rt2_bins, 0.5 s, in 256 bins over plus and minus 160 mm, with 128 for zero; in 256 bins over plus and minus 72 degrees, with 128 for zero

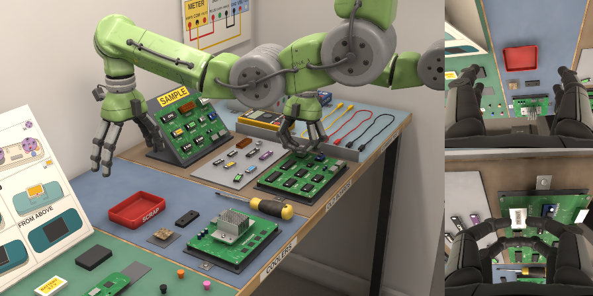R 384 -98 40, -1 14 -99, -99 -12 -1, 19, tips 18 -18 131, 18 18 131, -18 5 130, -18 -5 130. L 529 330 150, 0 0 -100, 0 -100 0, 126, tips 18 74 147, 18 -74 147, -18 -74 147, -18 74 147. Base. Camera -306 954 647, 61 -67 -43, -75 -66 -3

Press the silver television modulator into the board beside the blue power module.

0 126 128 114 128 128 128 244 128 128 128 128 128 128 128 128 128 128 128 128 128 128 128 128 128 128 0 128 128 128 128 128 128 128 128 128 128 128 128 128 128 128
